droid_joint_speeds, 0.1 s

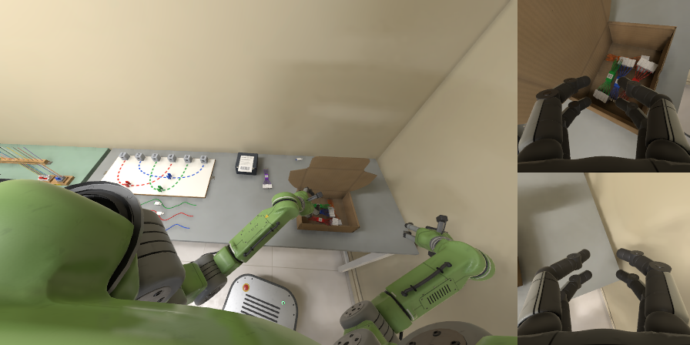R joints 43 -11 34 87 42 -85 70, 508 -500 151, 63 -20 -75, -5 -97 22, 37, tips 18 -27 146, 18 27 147, -18 27 147, -18 -27 146. L joints -33 -16 29 97 23 -75 86, 503 -83 150, 59 -41 -70, -75 -60 -28, 38, tips 18 27 147, 18 -27 147, -18 -27 146, -18 27 147. Torso joints 788. Base. Head 19 53. Camera 103 22 827, 57 19 -80, 32 -95 0

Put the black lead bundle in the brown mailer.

[0.00, 0.01, 0.00, -0.01, 0.00, 0.00, 0.00, 0.70, 0.000, 0.000, 0.000, 0.000, 0.000, 0.000, 0.000, 0.000, 0.000, 0.000, 0.000, 0.000, 0.36, -0.39, 0.05, 0.31, -0.16, 0.07, 0.29, 0.69, 0.000, 0.000, 0.000, 0.000, 0.000, 0.000, 0.000, 0.000, 0.000, 0.000, 0.000, 0.000, 0.000, 0.000, 0.000, 0.00, 0.00, 0.00]
